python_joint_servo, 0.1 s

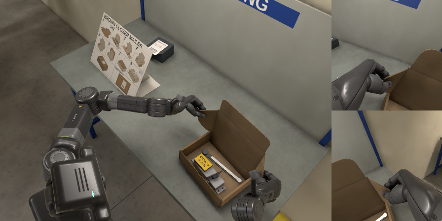R joints 66 47 -52 111 36 -68 111, 599 -159 203, 47 63 -62, 80 -59 0, 0, tips 15 39 124, 21 53 126, 4 52 124, -12 49 122, -28 49 110. L joints 76 51 -65 110 39 -62 117, 600 165 202, 46 -64 -61, -81 -59 0, 0, tips 15 -39 124, 21 -53 124, 4 -52 125, -12 -51 121, -28 -49 109. Torso joints 277. Base. Camera 87 -283 1107, 35 49 -80, 82 -58 0
right.servo_j([1.159, 0.812, -0.911, 1.932, 0.626, -1.189, 1.930])
right.gripper.move(0.000)
right.move_thumb(0.015, 0.039, 0.124)
right.move_index(0.021, 0.053, 0.126)
right.move_middle(0.004, 0.052, 0.124)
right.move_ring(-0.012, 0.049, 0.122)
right.move_little(-0.028, 0.049, 0.110)
left.servo_j([1.320, 0.894, -1.133, 1.925, 0.674, -1.080, 2.034])
left.gripper.move(0.000)
left.move_thumb(0.015, -0.039, 0.124)
left.move_index(0.021, -0.053, 0.124)
left.move_middle(0.004, -0.052, 0.125)
left.move_ring(-0.012, -0.051, 0.121)
left.move_little(-0.028, -0.049, 0.109)
torso.move(0.277)
base.move(0.000, 0.000, 0.000)

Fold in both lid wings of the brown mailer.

right.servo_j([1.181, 0.741, -0.960, 1.991, 0.483, -1.380, 2.107])
right.move_thumb(0.017, 0.053, 0.119)
right.move_index(0.020, 0.042, 0.122)
right.move_middle(0.004, 0.051, 0.124)
right.move_ring(-0.012, 0.046, 0.121)
left.servo_j([1.335, 0.816, -1.164, 1.985, 0.540, -1.288, 2.220])
left.move_thumb(0.016, -0.052, 0.119)
left.move_index(0.020, -0.047, 0.122)
left.move_middle(0.005, -0.046, 0.123)
left.move_ring(-0.012, -0.049, 0.120)
